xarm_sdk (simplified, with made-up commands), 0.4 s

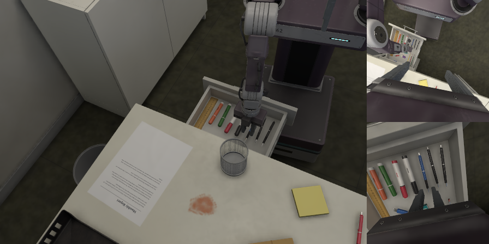R 408 -142 60, 2 0 -100, 17 98 1, 24. L 401 71 634, 0 0 -100, 0 100 0, 110. Camera 1067 -46 1219, -46 -26 -85, -33 94 -11
right.set_servo_cartesian([408.4, -142.5, 60.1, 179.6, 1.4, 170.0])
right.set_gripper_position(188)
left.set_servo_cartesian([401.4, 71.0, 634.2, 179.9, -0.1, 180.0])
left.set_gripper_position(850)

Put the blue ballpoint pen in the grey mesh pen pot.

right.set_servo_cartesian([409.0, -142.5, 55.4, 179.7, 1.4, 170.1])
left.set_servo_cartesian([401.1, 70.9, 634.1, 180.0, 0.0, 180.0])
